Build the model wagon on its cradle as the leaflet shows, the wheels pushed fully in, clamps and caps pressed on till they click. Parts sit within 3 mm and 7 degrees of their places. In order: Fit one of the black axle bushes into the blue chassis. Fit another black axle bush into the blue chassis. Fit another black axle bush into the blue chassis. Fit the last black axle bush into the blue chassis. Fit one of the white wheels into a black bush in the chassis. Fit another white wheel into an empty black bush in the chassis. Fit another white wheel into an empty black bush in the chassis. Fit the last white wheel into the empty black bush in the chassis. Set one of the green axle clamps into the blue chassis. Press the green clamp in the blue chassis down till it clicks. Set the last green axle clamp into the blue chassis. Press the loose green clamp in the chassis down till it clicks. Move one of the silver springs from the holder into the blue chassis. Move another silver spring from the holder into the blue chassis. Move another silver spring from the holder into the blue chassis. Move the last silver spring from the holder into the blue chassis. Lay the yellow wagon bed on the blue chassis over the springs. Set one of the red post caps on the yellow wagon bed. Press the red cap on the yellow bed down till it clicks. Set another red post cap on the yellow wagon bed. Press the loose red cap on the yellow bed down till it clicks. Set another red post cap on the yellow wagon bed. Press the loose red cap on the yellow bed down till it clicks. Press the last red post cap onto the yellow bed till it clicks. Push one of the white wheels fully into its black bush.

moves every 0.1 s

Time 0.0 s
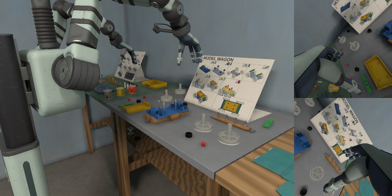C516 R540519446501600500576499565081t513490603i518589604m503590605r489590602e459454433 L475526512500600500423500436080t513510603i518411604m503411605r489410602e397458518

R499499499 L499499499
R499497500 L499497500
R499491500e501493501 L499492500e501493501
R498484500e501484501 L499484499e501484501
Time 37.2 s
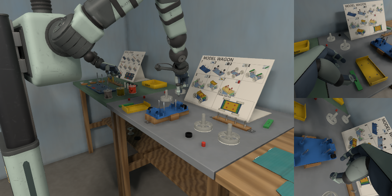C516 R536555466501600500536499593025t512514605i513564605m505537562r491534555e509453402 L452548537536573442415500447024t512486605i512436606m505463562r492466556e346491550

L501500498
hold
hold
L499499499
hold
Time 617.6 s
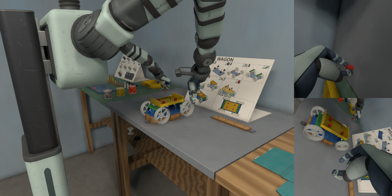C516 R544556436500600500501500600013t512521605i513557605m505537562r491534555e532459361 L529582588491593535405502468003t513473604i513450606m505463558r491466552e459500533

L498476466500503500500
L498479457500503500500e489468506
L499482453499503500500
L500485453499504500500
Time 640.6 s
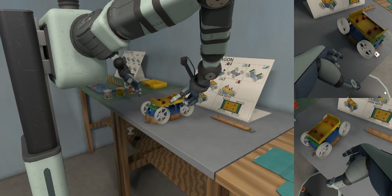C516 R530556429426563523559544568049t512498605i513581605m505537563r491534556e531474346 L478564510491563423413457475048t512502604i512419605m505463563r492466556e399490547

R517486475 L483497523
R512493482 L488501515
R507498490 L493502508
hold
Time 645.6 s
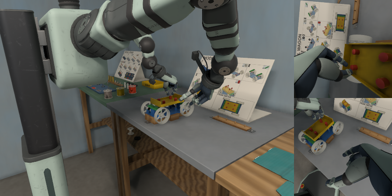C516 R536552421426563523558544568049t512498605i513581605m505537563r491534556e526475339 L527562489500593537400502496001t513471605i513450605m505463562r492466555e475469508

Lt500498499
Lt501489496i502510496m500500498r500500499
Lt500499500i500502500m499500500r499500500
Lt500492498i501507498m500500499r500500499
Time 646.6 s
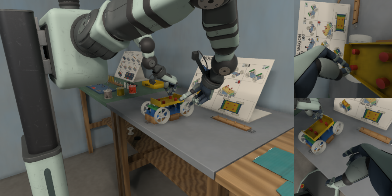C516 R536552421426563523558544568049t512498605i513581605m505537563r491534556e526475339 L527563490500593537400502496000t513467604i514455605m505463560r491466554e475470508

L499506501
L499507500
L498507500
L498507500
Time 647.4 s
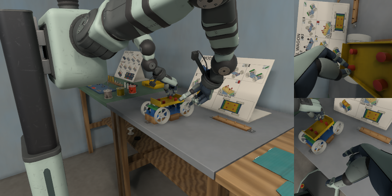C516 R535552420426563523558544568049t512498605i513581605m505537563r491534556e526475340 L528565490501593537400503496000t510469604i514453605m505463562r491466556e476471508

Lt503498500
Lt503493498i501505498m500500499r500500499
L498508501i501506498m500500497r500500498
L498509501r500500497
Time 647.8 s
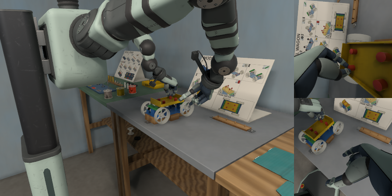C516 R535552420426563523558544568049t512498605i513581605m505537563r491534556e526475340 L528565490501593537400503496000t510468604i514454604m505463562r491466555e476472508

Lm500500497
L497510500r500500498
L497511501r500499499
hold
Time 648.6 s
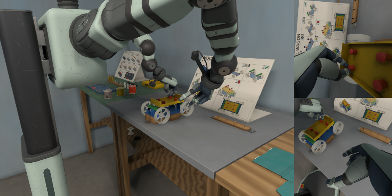C516 R535552420426563523558544568049t512498605i513581605m505537563r491534556e526475340 L528565490501593537400503496000t510468604i514453605m505463559r491466552e476471508

L496504501t503511501i499489501r500501503
L497503501499500501500t503512501i499489501m500500502
Lt503509500
Lt501503500i500498500m500500501
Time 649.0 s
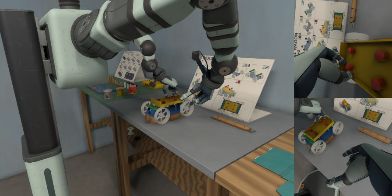C516 R536552421426563523558544568049t512498605i513581605m505537563r491534556e526475339 L527566490499593536400501496014t513480605i513442605m505463561r491467555e476472508

Lt500499500m500500501
L498499499i500501500
hold
L499500500
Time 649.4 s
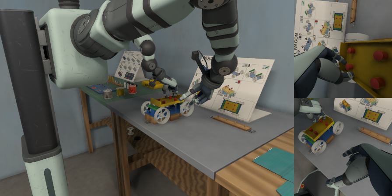C516 R536552421426563523558544568049t512498605i513581605m505537563r491534556e526475339 L527566490499593537400501496013t513479605i513442605m505463562r491467555e476472508

L500500499501500498500e501505501
hold
hold
L499500500
hold
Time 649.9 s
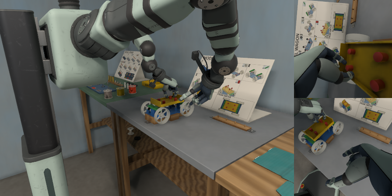C516 R536552421426563523558544568049t512498605i513581605m505537563r491534556e526475339 L527566489501593537400503496013t513479605i513442605m505463562r491467555e476473508

hold
L498500500
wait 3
Lt500497500i500504500
L499499501t500495500i500505500
Li500505500
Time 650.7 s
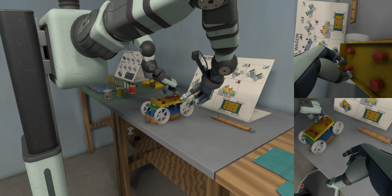C516 R536552421426563523558544568049t512498605i513581605m505537563r491534556e526475339 L527566490501593537400503496008t513476605i513446606m505463562r491467555e476473508

Lt499495500i500506500
L499500500t500495500i501506500
Lt500495500i501506500
Lt500498499i500503499
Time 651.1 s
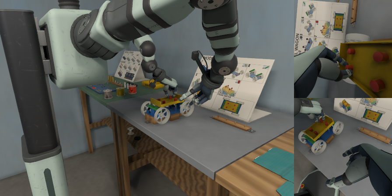C516 R536552421426563523558544568049t512498605i513581605m505537563r491534556e526475339 L528566490501593537400503496003t513473605i513450606m505463562r491467555e476473508

Lt500495498i500505498m500500498r500500499
Lm500500497r500500498
L498499500t501493498i501506498
L498497500t501494499m500500497r500500498
hold
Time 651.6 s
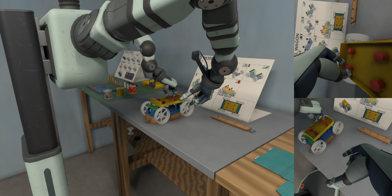C516 R536552421426563523558544568049t512498605i513581605m505537563r491534556e526475339 L527566490501593537400503496003t513473605i513450606m505463559r491466553e476473508

L499497500
L499496500r500499499
hold
hold
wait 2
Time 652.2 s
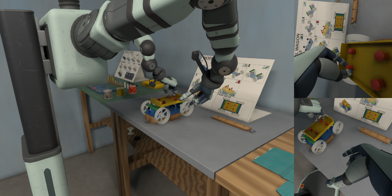C516 R536552421426563523558544568049t512498605i513581605m505537563r491534556e526475339 L528565490501593537400503496003t513473605i513450606m505463558r491466552e476472508

L498501500
L498502500
hold
L499500500
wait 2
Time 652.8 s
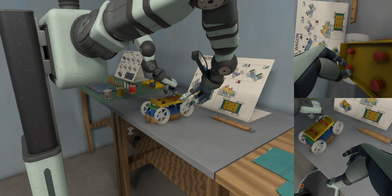C516 R536552421426563523558544568049t512498605i513581605m505537563r491534556e526475339 L528566490501593537400503496003t513473605i513450606m505463558r491466551e476473508

Lt500495499i500504499r500500499
Lt500498500i500501500r500500499
Lt500501500i500499500r500500501
Lr500500501
Lt500501500i500499500
Lt500501500i500499500
Lt501503500i500497500
Lt500507500i499493500m500500501r500500501
Lt500505500m500500502r500501502
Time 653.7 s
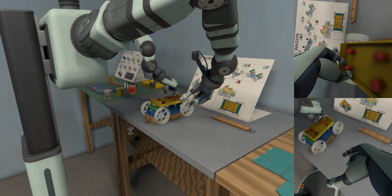C516 R536552421426563523558544568049t512498605i513581605m505537563r491534556e526475339 L528566490501593537400503496012t513478605i513445606m505463558r491466552e476473508

Lt500502500r500501503
Lt500500499m500500502
Lm500500502
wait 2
L498498500m500500501
L498492500
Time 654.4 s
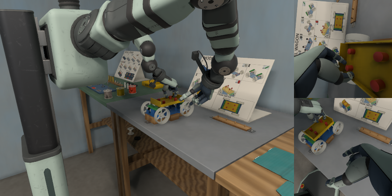C516 R536552421426563523558544568049t512498605i513581605m505537563r491534556e526475339 L527566490501593537400503496014t513479604i512442606m505463562r491467555e476473508

L499487500
L499491500
hold
hold
hold
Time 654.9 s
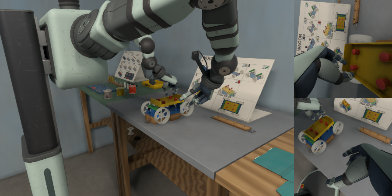C516 R536552421426563523558544568049t512498605i513581605m505537563r491534556e526475339 L528563490501593537400503496014t513479604i512442606m505463562r491467555e475470508

L492492510500496500500t500503500i500497499
L485484520500492500500t500507500i500494499
L479482528500489500500t500510500i500491500
L475484533500487500500t500511500i500489500
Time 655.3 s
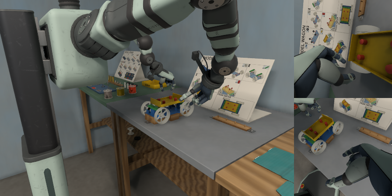C516 R536552421426563523558544568049t512498605i513581605m505537563r491534556e526475339 L523558497497593537401503486022t513485604i512437605m505463562r491467555e471466512

L474486535500486500500t500512500i500488500
L475488535500486500500t500512500i500488500e481493518
L477491532500487500500t500510500i500490500
L481494527500489500500
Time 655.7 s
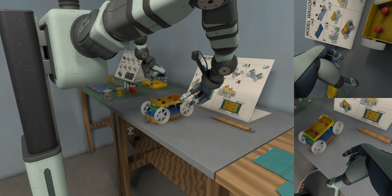C516 R536552421426563523558544568049t512498605i513581605m505537563r491534556e526475339 L513553513490593536406503466043t512499604i512422605m505463562r491467555e463462519

L486498519500492500500
L490501512500495500500
L495502506
hold
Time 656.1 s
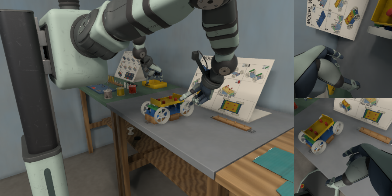C516 R536552421426563523558544568049t512498605i513581605m505537563r491534556e526475339 L509553519487593535409503458047t513502604i512420605m505463562r491467555e460461522

hold
hold
L498499500
hold
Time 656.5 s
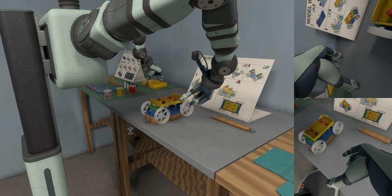C516 R536552421426563523558544568049t512498605i513581605m505537563r491534556e526475339 L509553519487593535409503458047t513502604i512420605m505463562r491467555e460461522

hold
hold
hold
hold
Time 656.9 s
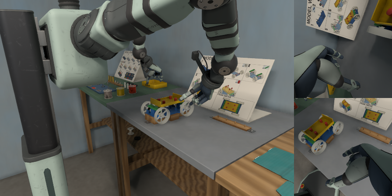C516 R536552421426563523558544568049t512498605i513581605m505537563r491534556e526475339 L509553519487593535409503458047t513502604i512420605m505463562r491467555e460461522

done
